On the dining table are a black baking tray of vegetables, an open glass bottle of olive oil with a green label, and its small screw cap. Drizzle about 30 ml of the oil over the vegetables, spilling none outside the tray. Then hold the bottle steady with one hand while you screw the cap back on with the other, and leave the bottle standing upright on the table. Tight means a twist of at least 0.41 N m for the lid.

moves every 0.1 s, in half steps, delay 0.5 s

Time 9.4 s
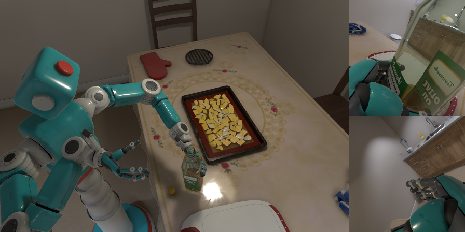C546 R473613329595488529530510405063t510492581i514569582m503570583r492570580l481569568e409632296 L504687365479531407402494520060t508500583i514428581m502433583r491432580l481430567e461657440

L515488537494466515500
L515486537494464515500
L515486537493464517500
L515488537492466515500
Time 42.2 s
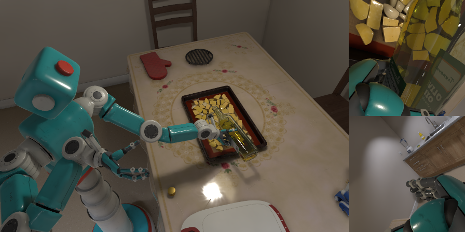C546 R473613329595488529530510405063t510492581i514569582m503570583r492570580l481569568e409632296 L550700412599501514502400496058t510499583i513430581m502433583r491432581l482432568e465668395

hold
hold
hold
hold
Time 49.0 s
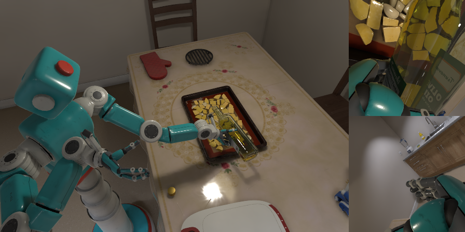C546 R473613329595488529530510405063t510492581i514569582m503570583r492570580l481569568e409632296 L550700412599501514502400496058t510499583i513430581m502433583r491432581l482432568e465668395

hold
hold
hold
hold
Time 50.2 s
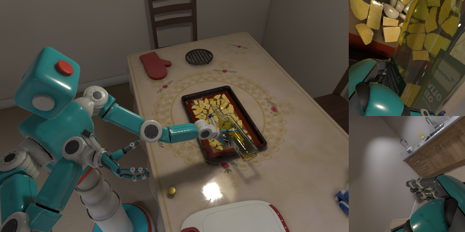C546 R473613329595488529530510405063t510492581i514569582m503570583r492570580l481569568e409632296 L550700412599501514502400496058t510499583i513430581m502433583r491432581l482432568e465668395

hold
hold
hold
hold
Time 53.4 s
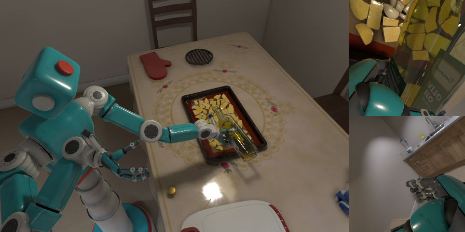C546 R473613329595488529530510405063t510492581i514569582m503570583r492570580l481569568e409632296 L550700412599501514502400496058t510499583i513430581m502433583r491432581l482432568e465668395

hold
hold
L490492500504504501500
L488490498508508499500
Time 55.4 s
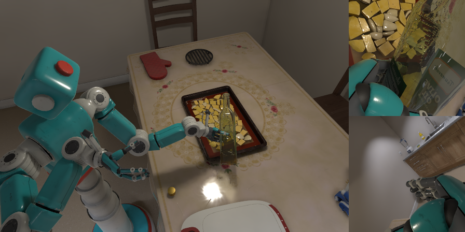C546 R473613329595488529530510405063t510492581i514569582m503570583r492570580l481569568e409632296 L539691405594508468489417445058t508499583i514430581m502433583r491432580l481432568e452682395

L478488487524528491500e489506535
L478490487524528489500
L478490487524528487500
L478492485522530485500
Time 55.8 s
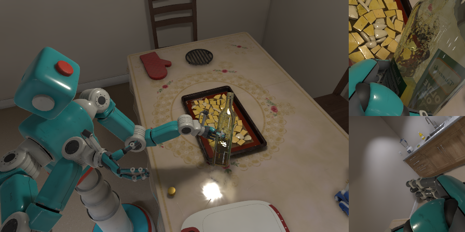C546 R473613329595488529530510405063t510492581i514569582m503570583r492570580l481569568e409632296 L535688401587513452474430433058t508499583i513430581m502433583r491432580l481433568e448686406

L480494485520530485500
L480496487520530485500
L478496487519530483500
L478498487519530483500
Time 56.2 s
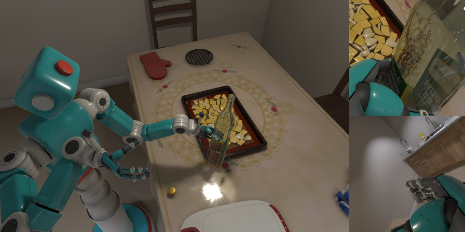C546 R473613329595488529530510405063t510492581i514569582m503570583r492570580l481569568e409632296 L531687398577518439456446429058t509499583i513430581m502433583r491432580l481432568e444688413

L478498485519530483500
L480498487517530482500
L480498485517530482500
L480498485517530482500
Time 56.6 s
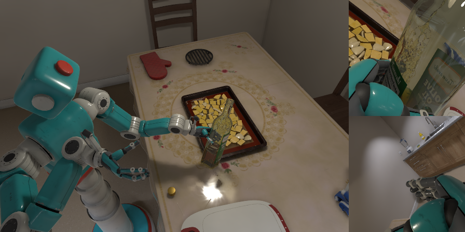C546 R473613329595488529530510405063t510492581i514569582m503570583r492570580l481569568e409632296 L526687394563520425433465435058t509499583i513431581m501433583r491432581l481432568e441688421

L480498487517528484500
L481498489514526486500
L485496492512518490500
L491496495507512491500
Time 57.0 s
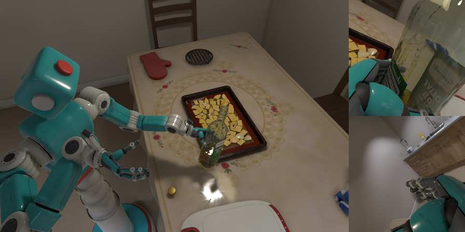C546 R473613329595488529530510405063t510492581i514569582m503570583r492570580l481569568e409632296 L523687392550523417419480445058t509499583i513431581m501433583r491432581l480432568e440685430

hold
L496496499
hold
hold
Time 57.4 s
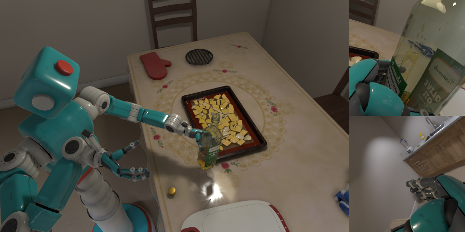C546 R473613329595488529530510405063t510492581i514569582m503570583r492570580l481569568e409632296 L519687389536528411408495461058t509500583i513431581m501433583r491432581l480432568e442680437

hold
hold
L498496498
hold
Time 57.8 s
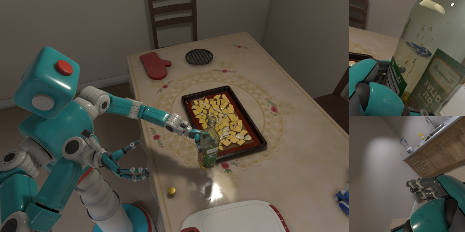C546 R473613329595488529530510405063t510492581i514569582m503570583r492570580l481569568e409632296 L519687388534529411407498464058t510500583i513431581m501433583r491432581l480432568e442679438

hold
hold
hold
hold
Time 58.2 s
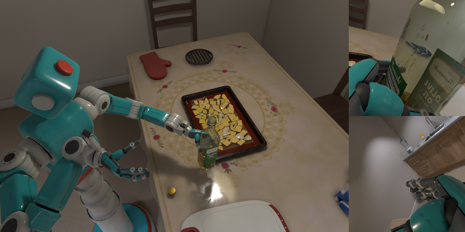C546 R473613329595488529530510405063t510492581i514569582m503570583r492570580l481569568e409632296 L519687388534529411407498464058t510500583i513431581m501433583r491432581l480432568e442680438

hold
hold
hold
hold
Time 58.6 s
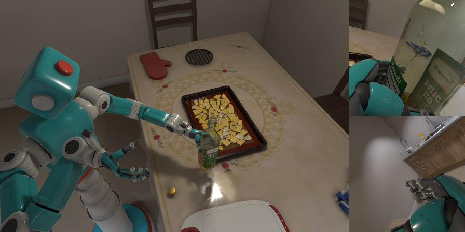C546 R473613329595488529530510405063t510492581i514569582m503570583r492570580l481569568e409632296 L519687388534529411407498464058t510500583i513431581m501433583r491432581l480432568e442680438

hold
hold
hold
hold
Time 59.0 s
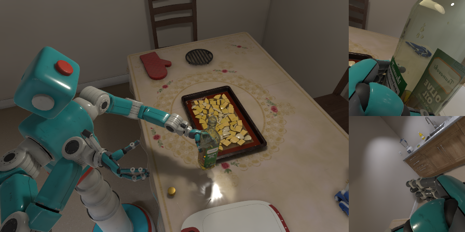C546 R473613329595488529530510405063t510492581i514569582m503570583r492570580l481569568e409632296 L519687388534529411407498464058t510500583i513431581m501433583r491432581l480432568e442680438

Lt504454489m502516499l501500500
hold
hold
hold
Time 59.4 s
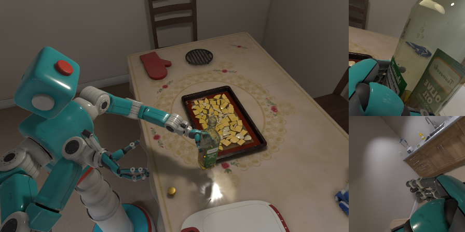C546 R473613329595488529530510405063t510492581i514569582m503570583r492570580l481569568e409632296 L519687388534529411407498464058t510500583i513431581m501433583r491432581l480432568e442680438

hold
hold
hold
hold
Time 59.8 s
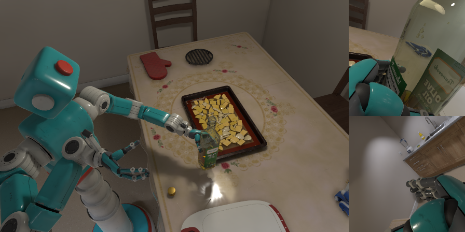C546 R473613329595488529530510405063t510492581i514569582m503570583r492570580l481569568e409632296 L519687388534529411407498464058t509500583i513431581m502433583r491432581l481432568e442680438

hold
hold
hold
hold
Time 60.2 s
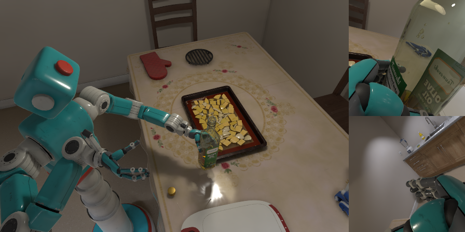C546 R473613329595488529530510405063t510492581i514569582m503570583r492570580l481569568e409632296 L519687388534529411407498464058t509500583i513431581m502433583r491432581l481432568e442680438

hold
hold
Lt506454489
hold
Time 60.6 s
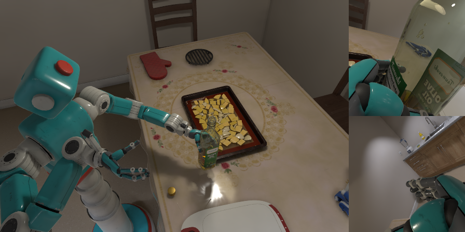C546 R473613329595488529530510405063t510492581i514569582m503570583r492570580l481569568e409632296 L519687388534529411407498464058t509500583i513431581m502433583r491432581l481432568e442680438

hold
hold
hold
hold
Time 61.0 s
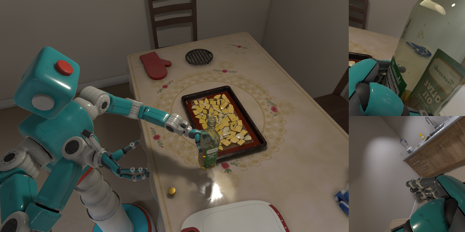C546 R473613329595488529530510405063t510492581i514569582m503570583r492570580l481569568e409632296 L519687388534529411407498464058t509500583i513431581m502433583r491432581l481432568e442680438

hold
hold
hold
hold
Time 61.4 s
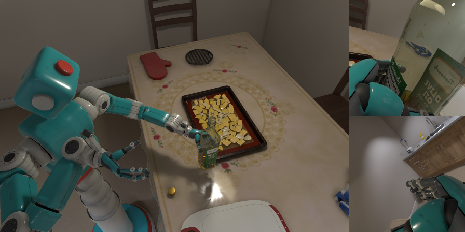C546 R473613329595488529530510405063t510492581i514569582m503570583r492570580l481569568e409632296 L519687388534529411407498464058t509500583i513431581m502433583r491432581l481432568e442680438

hold
hold
Rr500498500
Ri501500500m501500500r500485499l501492503
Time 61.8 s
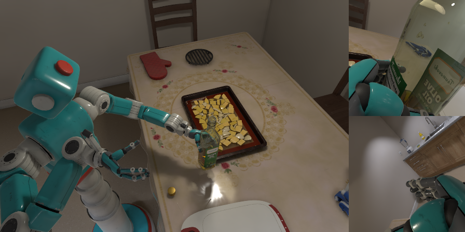C546 R473613329595488529530510405063t510492581i514569582m503570583r492570580l481569568e409632296 L519687388534529411407498464058t509500583i513431581m502433583r491432581l481432568e442680438

Rr501462487l503472502
Ri502500500m501500500r501461471l505459487
Ri501500500m501500500r501476466l503468471
Rr501493477l501487472
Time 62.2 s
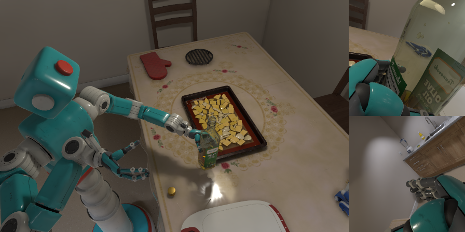C546 R473613329595488529530510405063t510492581i514569582m503570583r492570580l481569568e409632296 L519687388534529411407498464058t509500583i513431581m502433583r491432581l481432568e442680438

Rr501499493l500499484
Rr500500499l501500496
Rr500500498l501500498
hold
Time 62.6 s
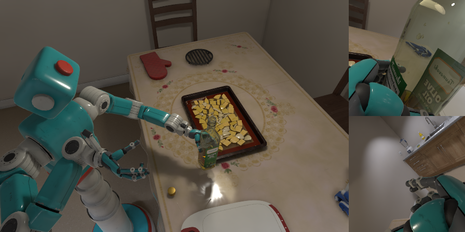C546 R473613329595488529530510405063t510492581i516569582m504570583r493527553l486527556e409632296 L519687388534529411407498464058t509500583i513431581m502433583r491432581l481432568e442680438

Rr500500499
Lt506454489m500515499r502506501
R498502502502498500500
R505514509509492505500
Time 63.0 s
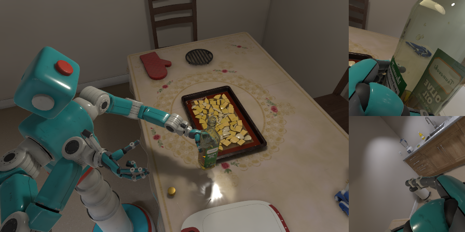C546 R473613329595488529530510405063t510492581i516569582m504570583r493526546l486526541e409632296 L519687388534529411407498464058t509500583i513431581m502433583r491432581l481432568e442680438

R513532522520480513500
R521550538535470522500
R522568554550460530500e517534509
R519580572567452538500e517538511 Le510494502
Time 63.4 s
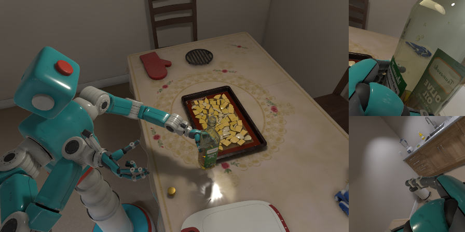C546 R474613329595488529530511405063t510492581i516569582m504570583r493526544l486526540e409632296 L519687388534529411407498464058t509500583i513431581m501433583r491432581l481432568e442680438

R511584589588446546500e516546513
R499578599607446553500e516554517 L496496499
R486564605626448562500e517564523
R478542604645454571500e514568526
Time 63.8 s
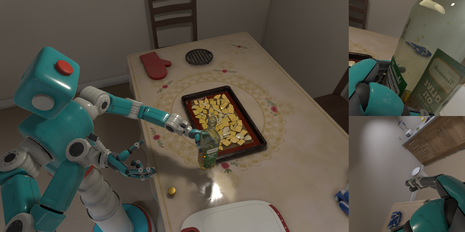C546 R477621335590492542542532415063t510492581i516569582m504570583r493526544l486526540e412637297 L519687388534529411407498464058t510500583i513431581m501433583r491432581l481432568e442680438

R478516590662462579500e509572532
R488492563673470587500e504576539
R506482527680480594500e497576544
R528488490685492601500e493574547
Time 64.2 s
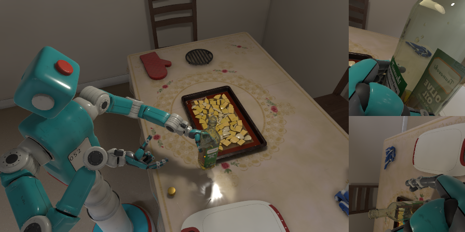C546 R479639358572479566539591488063t510492581i516569582m504570583r493526544l486526540e415648301 L519688388534529411407498464058t510500583i513431581m501433583r491432581l481432568e442679438

R546514461684500607500
R558550440680510608500
R557592432674518609500
R546634438662526607500
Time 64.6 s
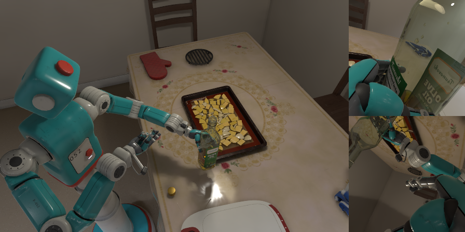C546 R478639370581456538482542589063t510492581i516569582m504570583r493526544l486526540e416663308 L519688388534529411407498464058t510500583i513431581m501433583r491432581l481432568e443679438

R525664455648532605500
R499676478630534601500 Lt505454489m502515499r500506501
R474672498613534594500e474532551
R457654516594532585500e478522541
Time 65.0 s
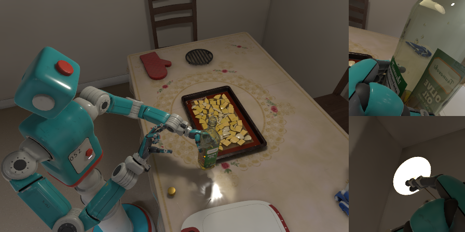C546 R489647360600500503497428569063t510492581i516569582m504570583r493526544l486526540e412677318 L519688388534529411407498464058t510500583i513431581m501433583r491432581l481432568e443679438

R450626525574528574500e483514534
R449596529555522561500e488510528
R458568524540516544500e491506521
R471538516524510528500e496504514
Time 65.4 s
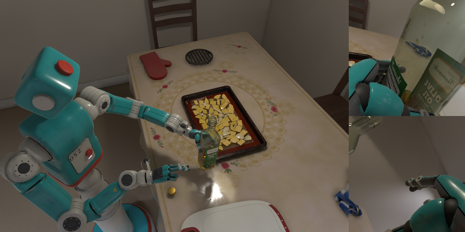C546 R491687354572567521569437465063t510492581i516569582m504570583r493526544l486526540e405687330 L519688388534529411407498464058t510500583i513431581m502433583r491432581l481432568e443679438

R485516508e501500506
hold
R498498500500500500500
hold
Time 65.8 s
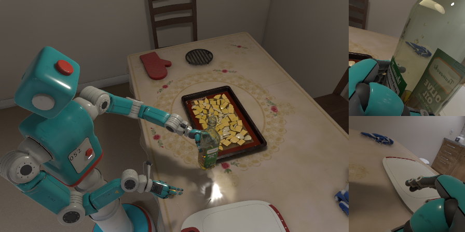C546 R482708359545578542577489437063t510492581i516569582m504570583r493526544l486526540e401690336 L519688388534529411407498464058t510500583i513431581m502433583r491432581l481432568e443679438

hold
hold
R496498499
R494496499
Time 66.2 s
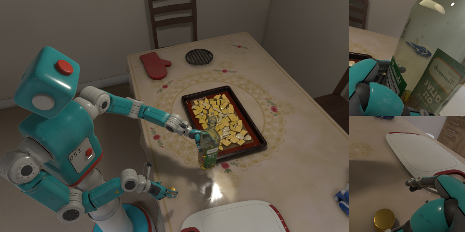C546 R480712361540579547576500435063t510492581i516569582m504570583r493526544l486526540e401690337 L519688388534529411407498464058t510500583i513431581m502433583r491432581l481432568e443679438

Lt504453489i500529502r501506501
hold
hold
hold
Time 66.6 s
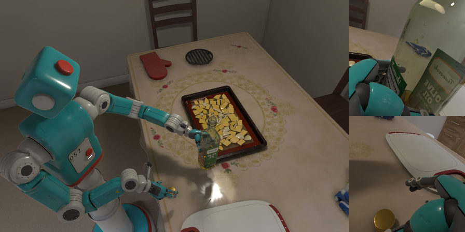C546 R480711361540579547576500434063t510492581i516569582m504570583r493526544l486526540e401690337 L519688388534529411407498464058t510500583i513431581m502433583r491432581l481432568e443679438

R498506502t500507501i500493501m500495500
R501516504
R506532511t500506500m500495500e513496506
R510544516t500504500i500497500m500495500e519492505
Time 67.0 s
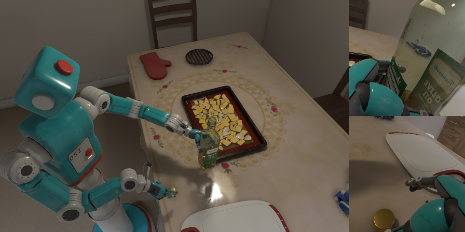C546 R479711361540579547576500434063t510492581i516569582m504570583r493526544l486526540e401690337 L519688388534529411407498464058t508500583i513431581m502433583r491432581l481432568e443679438

R506546511t500504500i500497500m500495500e520492501
R503540507t500505500i500497500m500495500e518492499 Lt507453489
R500530502i500497500m500495500e514494498
R498518500t500501500i500501500m500499500e510494500
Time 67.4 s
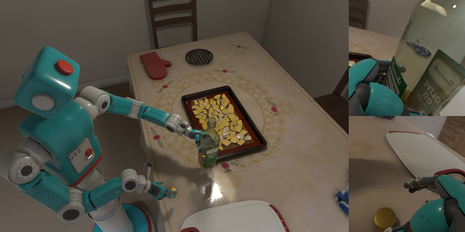C546 R480714361540579547576500434056t510498582i516563583m504565583r493526544l486526540e402690338 L519688388534529411407498464058t508500583i513431581m502433583r491432581l481432568e443679438

R496510499t500507500i500498500m500497500r500500499l500500499e508496499
Rt500501500m500499500l500500499
Rt500506500i500498500m500497500
Ri500497500m500495500l500500501
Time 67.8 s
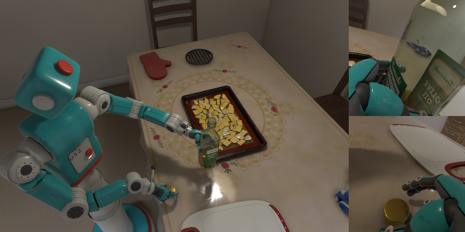C546 R482723364540579547576500434046t510504582i516559583m504559583r493526544l486526540e405688338 L519688388534529411407498464058t509500583i513431581m502433583r491432581l481432568e443679438

Rt500504500m500495500l500500501
Rt500504500i500497500m500495500
Rt500504500i500496500m500495500
Rt500504500i500496500m500495500
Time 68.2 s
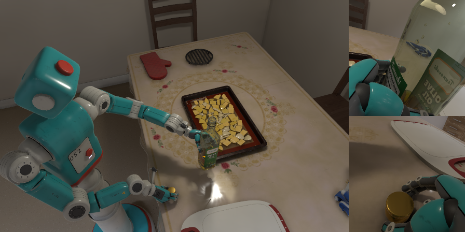C546 R482725364540579547576500434039t510508582i516557583m504557583r493526543l486526539e405688338 L519688388534529411407498464058t509500583i513431581m502433583r491432581l481432568e443679438

Rt500499500i500495500m500500499
Ri500494500
Ri500493500
Rt500508499i500497499m500497500
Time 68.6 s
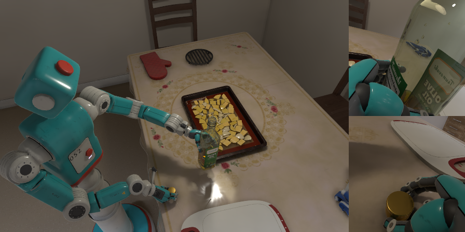C546 R482725364540579547576500434032t510512582i516554583m504552583r493526543l486526540e405688338 L519688388534529411407498464058t509500583i513431581m502433583r491432581l481432568e443679438

Rt501516497i499496498m500493499r500501499l500500498
Rt502521495i499494498m500491498r500500498
Rt502518495i499492498l501500498
Ri499490498r500500498l501500498
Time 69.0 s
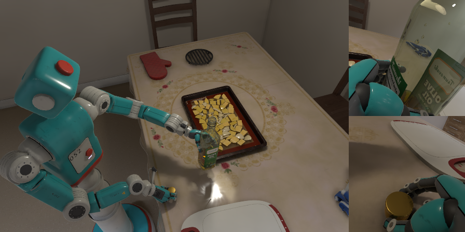C546 R482725364540579547576500434030t510510582i516549583m504551582r493526543l486526540e405688338 L519688388534529411407498464058t509500583i513431581m502433583r491432581l481432568e443679438

Rt501516496r500500498
Rl500500498
hold
Rr500500498
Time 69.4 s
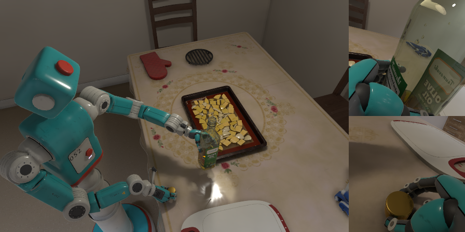C546 R482725364540579547576500434027t510513582i516550583m504550582r494526542l486526538e405688338 L519688388534529411407498464058t509500583i513431581m502433583r491432581l481432568e443679438

R496490499
R496474499
R498450500
R498424500500498498500
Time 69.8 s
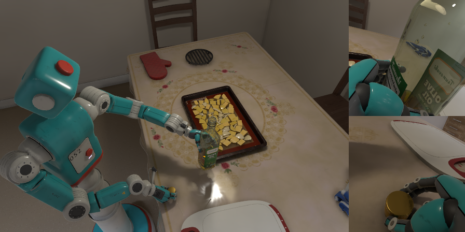C546 R482725364540579547576500434027t510513582i516550583m505550582r494526540l486526536e405688338 L519688388534529411407498464058t509500583i513431581m502433583r491432581l481432568e443679438

R494404499500490498500
R488392498500480500500e518480458 Lt507453488m500515499
R484392498500470500500e526472449 L490498497
R480398497500464500500 L481498489
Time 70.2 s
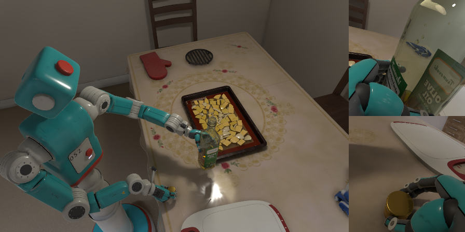C546 R482722364540579547576500434027t510513582i516549583m505550582r494526538l486526535e405688336 L519688388534529411407498464058t509500583i513431581m502433583r491432581l481432568e443679438

R480404497500462500500 L461502478498502500500
R480406497500462500500 L439506464
R480406499500460500500 L422510454496504497500
R480406499500460500500e536446465 L413510448494504497500
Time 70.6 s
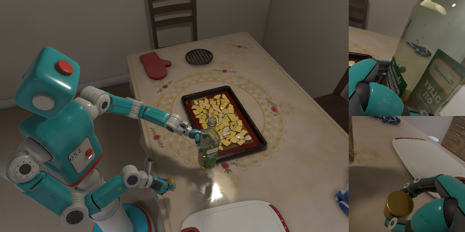C546 R480699364534579551583500445027t510513582i516549583m505549582r494526538l486526535e408685328 L519688388534529411407498464058t510500583i513431581m501433583r491433581l481432568e442680438

R482406499500460500500e537434459 L411512446494502497500
R482408499502462500500e534428463 L411516446494502499500
R484410500502462500500t502517496m499492498r500501499l500501499e529424468 L424520454496502499500t504453488m502515499
R488412500500460500500e529428482 L444524467496502497500
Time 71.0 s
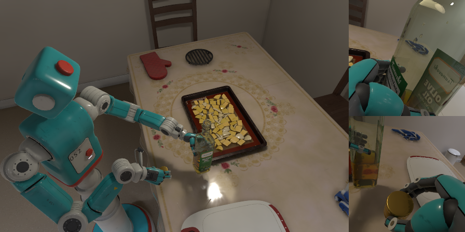C546 R477682363521579558594500466027t510513582i516549583m505549582r494526538l486526535e413677320 L510689382533528410406498465058t510500583i513431581m501433583r491433581l481432568e433686434

R501422504500460500500e532438503 L468526481
R523440510502460500500 L487524494498502500500
R546462515502464500500 L494516499
R564486518500466500500
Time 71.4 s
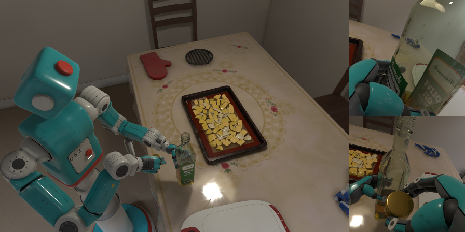C546 R473663363504579561600500494027t510513582i516549583m505549582r494526538l486526535e420663312 L492693371532524408406498466058t510500583i513431581m501433583r491433581l481432568e417691425

R562500518500474500500e536452554
R549506511500482498500e526454542
R528504504500490498500e514468528 L498498500
hold
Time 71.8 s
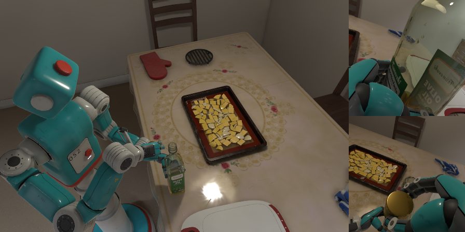C546 R477648365485579560597500525027t511513582i516549583m504549582r494527537l486527534e428651316 L487698368531522408405498467058t509500583i513431581m501433583r491433581l481432568e413691423

R498500500
hold
hold
hold
